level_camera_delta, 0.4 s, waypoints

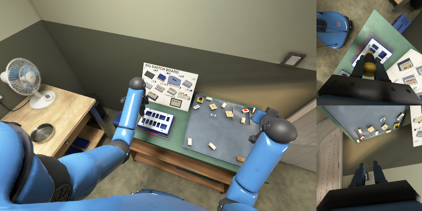R 459 535 350, 38 62 68, -87 0 49, 26. L -101 716 492, 0 100 0, -13 0 99, 30. Base. Camera 945, 0 80 60, 100 0 0

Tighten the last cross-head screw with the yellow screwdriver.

R500500500 L497500504500394500471 B500500500
